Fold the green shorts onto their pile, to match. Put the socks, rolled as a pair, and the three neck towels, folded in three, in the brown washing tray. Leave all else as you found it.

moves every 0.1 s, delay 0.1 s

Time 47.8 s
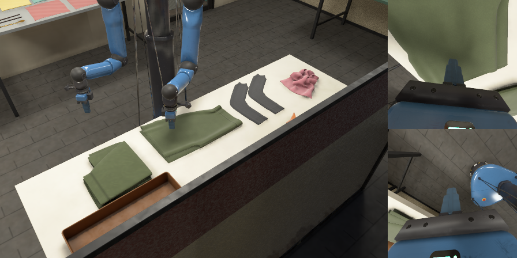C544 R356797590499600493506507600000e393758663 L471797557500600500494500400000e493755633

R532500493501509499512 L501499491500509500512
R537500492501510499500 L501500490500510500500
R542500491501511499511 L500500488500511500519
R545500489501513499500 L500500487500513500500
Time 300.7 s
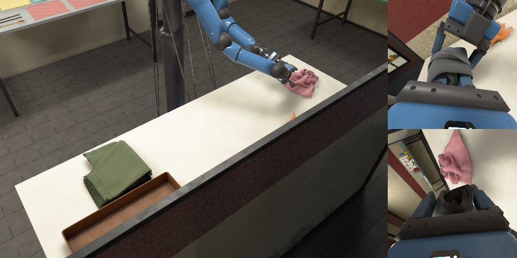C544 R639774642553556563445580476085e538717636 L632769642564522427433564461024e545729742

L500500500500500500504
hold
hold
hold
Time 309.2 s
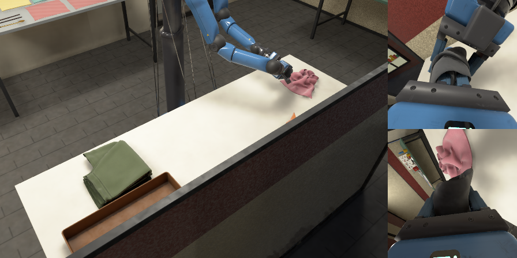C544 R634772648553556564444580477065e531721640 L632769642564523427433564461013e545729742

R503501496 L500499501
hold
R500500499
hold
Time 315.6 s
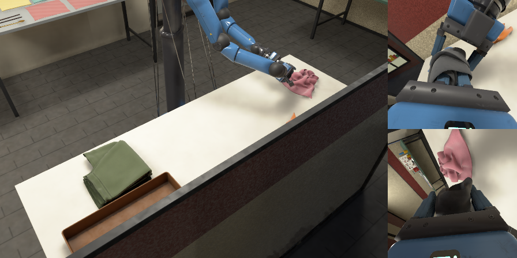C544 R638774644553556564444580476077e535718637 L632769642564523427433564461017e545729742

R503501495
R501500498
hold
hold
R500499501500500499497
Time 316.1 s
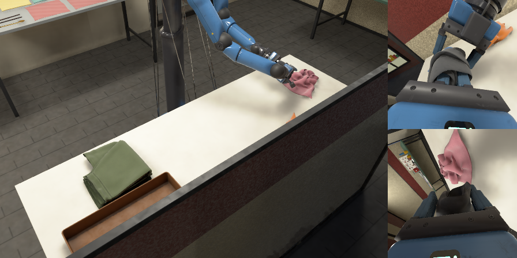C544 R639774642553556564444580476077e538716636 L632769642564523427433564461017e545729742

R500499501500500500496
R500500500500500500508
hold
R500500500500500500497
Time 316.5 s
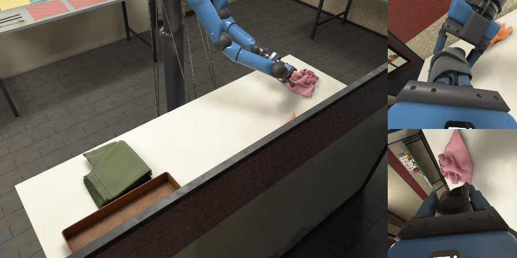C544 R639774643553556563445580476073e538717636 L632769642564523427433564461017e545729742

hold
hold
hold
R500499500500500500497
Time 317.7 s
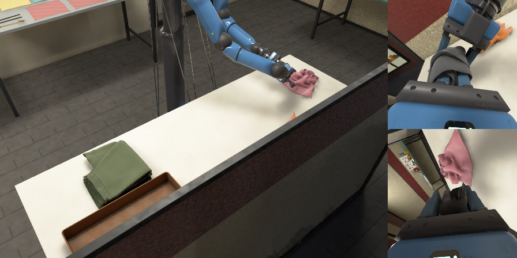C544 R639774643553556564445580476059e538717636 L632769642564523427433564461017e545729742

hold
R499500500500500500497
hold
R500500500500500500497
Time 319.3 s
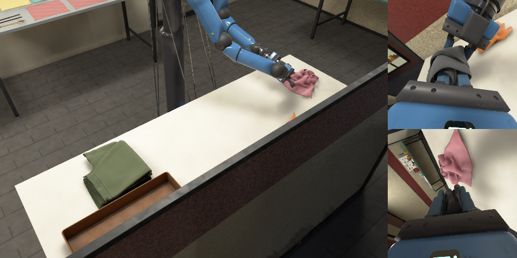C544 R639774642553556563444580476036e538716636 L632769642564523427433564461016e545729742

hold
R499499501500500500497
hold
R500500501500500500497
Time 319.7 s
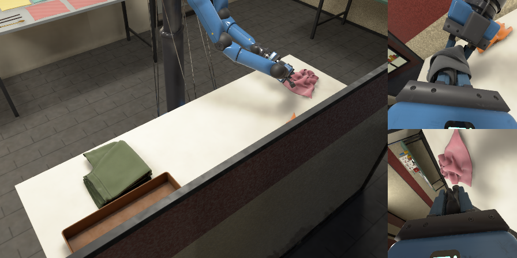C544 R639774642553556563445580476031e538717636 L632769642564523427433564461016e545729742

hold
R499500500500500500497
hold
R499500500500500500497
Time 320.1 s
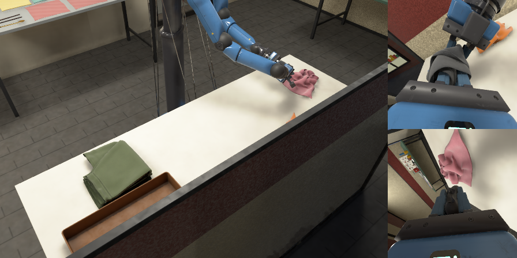C544 R639774642553556563445580476026e538717636 L632769642564523427433564461016e545729742

hold
R500499501500500499497
hold
R500500501500500500497
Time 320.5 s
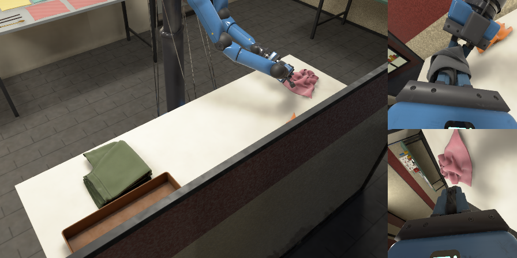C544 R639774642554556563445580477021e538717636 L632769642564523427433564461016e545729742

hold
R499499500499499500497
hold
R500499501500500500497
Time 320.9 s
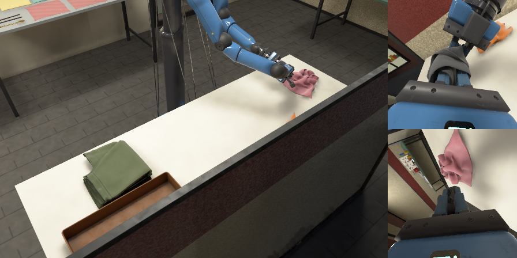C544 R639774642553556563445580476016e538717636 L632769642564522427433564461016e545729742

L500500500
hold
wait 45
R501500499
R502501497
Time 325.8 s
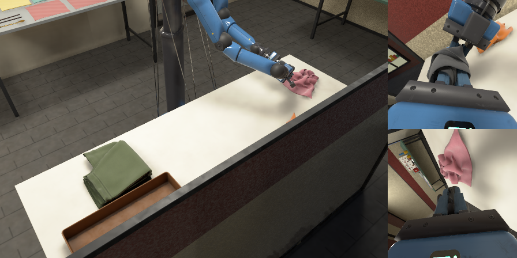C544 R639774643553556563445580476014e538717636 L632769643564522427433564461016e545729742

R503500497
R503500497500500500497
R503500496500500500496
R503501496500500500508
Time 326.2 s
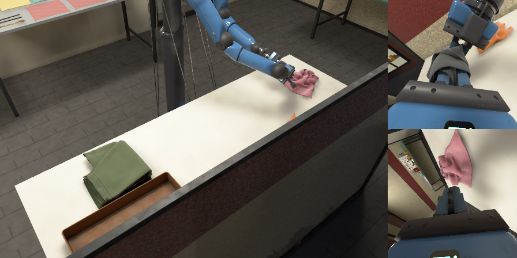C544 R640775641553556563445580476014e540715635 L632769642564522427433564461017e545729742

R503501496
R502501497
R503500496
R503500496
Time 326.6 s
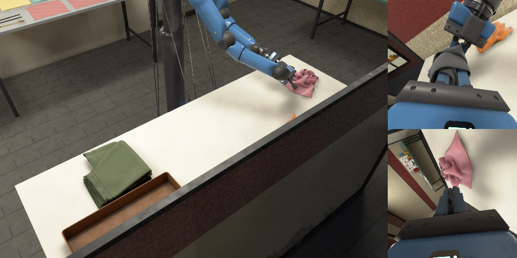C544 R641775640553556564445580476013e542713633 L632769642564523427433564461017e545729742

hold
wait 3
L500500500500500500507
hold
hold
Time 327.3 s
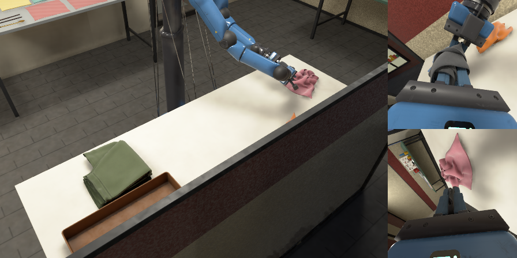C544 R642775639553556563445580476013e543712632 L632769642564523427433564461017e545729742

hold
L499499501
hold
hold
hold
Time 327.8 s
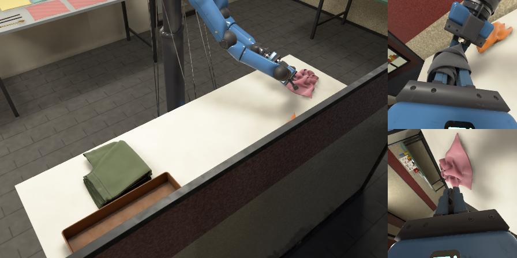C544 R642775639553556564445580476013e543712632 L632769642564522427433564461023e545729742

L500500500
hold
hold
hold
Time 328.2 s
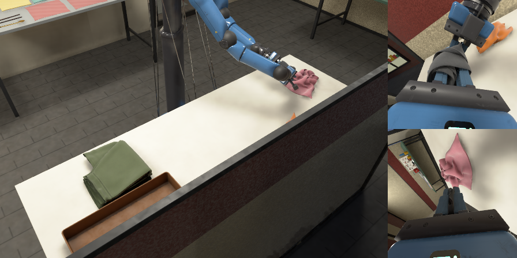C544 R642775639553556563445580476013e543712632 L632769642564523427433564461023e545729742

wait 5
R501500499
R502501497
R503501496
R503500497
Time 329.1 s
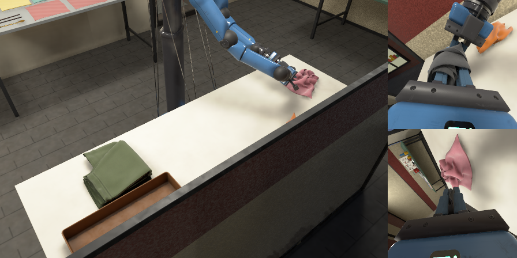C544 R643776638553556563445580476013e544711632 L632769642564523427433564461023e545729742

R503500497
R503500496
R502501497500500500508
R502501497
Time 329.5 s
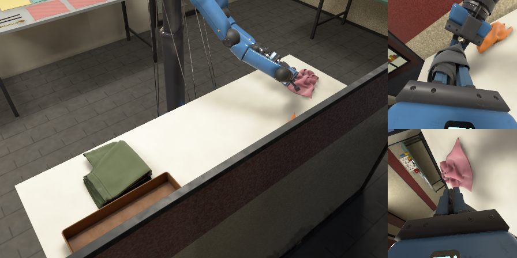C544 R644776637553556564445580476013e547709630 L632769642564522427433564461023e545729742

hold
hold
hold
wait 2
L495500506500500500493
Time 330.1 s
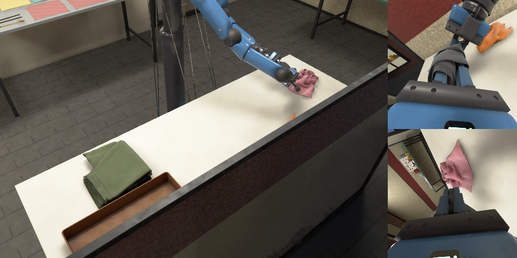C544 R645776636553556563445580476012e549707629 L632769642564522427433564461023e545729742

L490501511
L490501511
L493499508
L495498507
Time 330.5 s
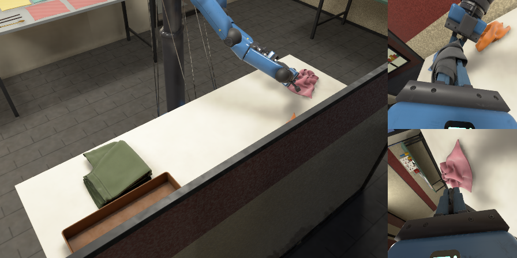C544 R645776636553556563445580476012e549707629 L629769646564522427433564461016e542729746

L495500506
L496500504
hold
hold
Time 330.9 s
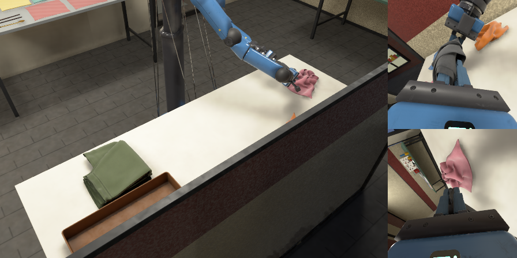C544 R644776636553556563445580476012e549707629 L627769648564522426433564461016e540730748

hold
hold
L500500500500500500500
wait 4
L498502500500500500512
L496504499
L495504498500500500523
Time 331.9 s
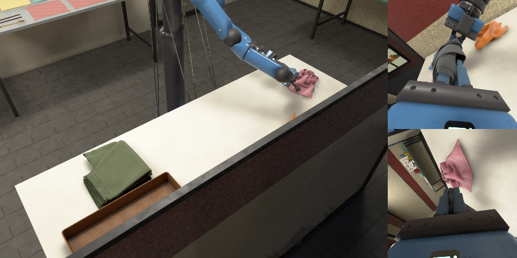C544 R644776636553556563445580476012e549707629 L627769648564522426433564461016e540730748

L495504497
L495505497499500499526
Re500500500 L495505497e500500498
L495505498500500500511
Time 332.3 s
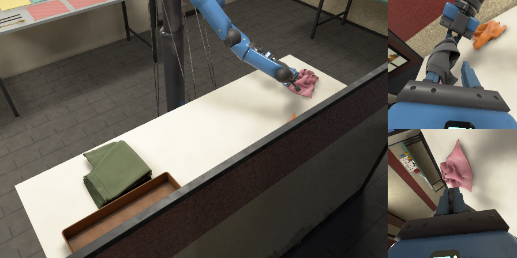C544 R645776636553556563445580476012e548709630 L624771647564522426434564461051e539731748

L493505496
R498502502 L495508496
R497498504 L502502495
R494498506 L505501494
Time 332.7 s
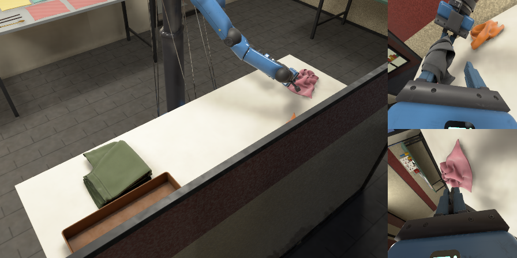C544 R644776636553556563445580476012e548707629 L622774646564522426434564461062e540730747

R494497507 L505501494
R494497508 L505502494
R493497508 L506502494
R493498507 L506502494
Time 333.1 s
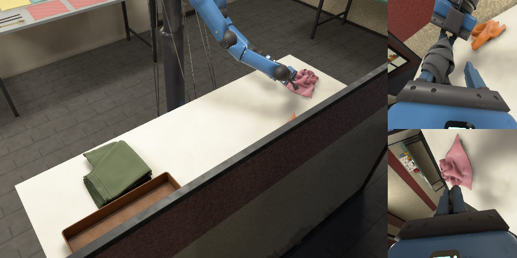C544 R642775639553556563444580476012e543712633 L625774643564522427434564461062e542729744

R494498506 L505502494
R495498505 L504501495
R497498503
hold
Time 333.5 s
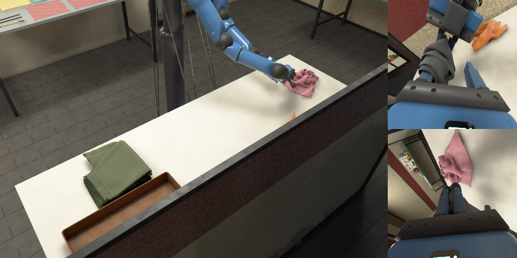C544 R639774642553556563445580476012e539716635 L627775640564522427434564461062e545728741

hold
hold
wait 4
R499500501500500500518
hold
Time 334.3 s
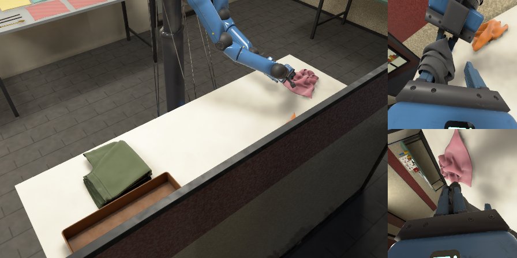C544 R639774642553556563445580476012e539716635 L627775640564522427434564461062e545728741

hold
hold
hold
hold
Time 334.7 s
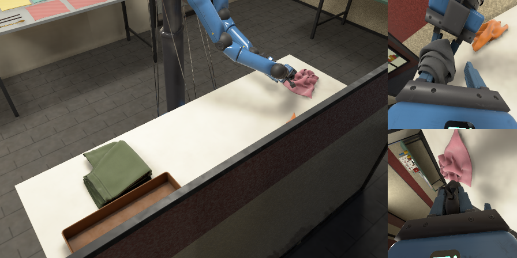C544 R639774642553556563445580476030e538716636 L627775640564522427434564461062e545728740

R500500500500500500520
hold
hold
hold
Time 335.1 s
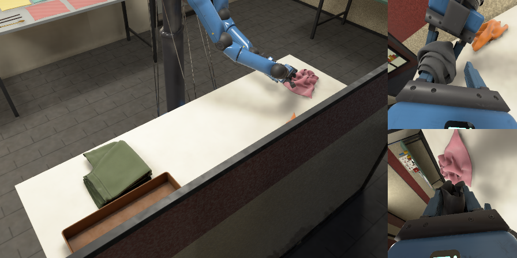C544 R639774642553556563445580476050e538716635 L627775640564522427434564461062e545728740

R500499500500500500516
hold
hold
hold
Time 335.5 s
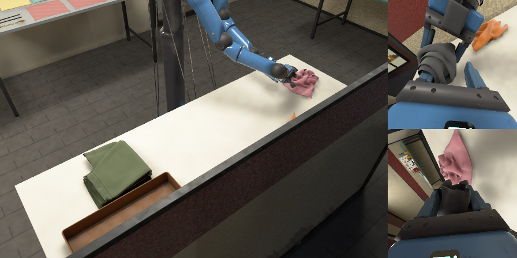C544 R639774642553556563445580476066e538716635 L627775640564522426434564461062e545728740

hold
hold
hold
R500501503
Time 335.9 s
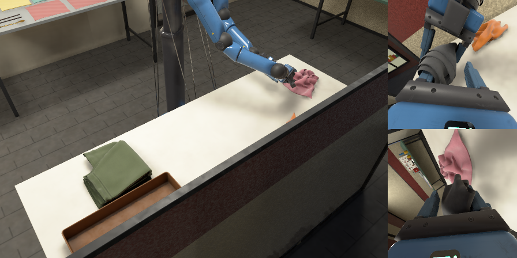C544 R639774642553556563445580476066e538716635 L627775640564522426434564461062e545728740

R500502505
R499502506
R499502506
hold
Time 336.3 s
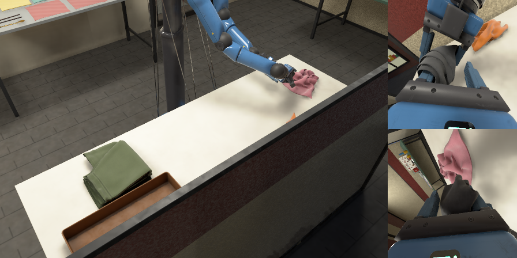C544 R639775644553556563445580476066e538716636 L627775640564522426434564461062e545728740

hold
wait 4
R499499500
hold
hold
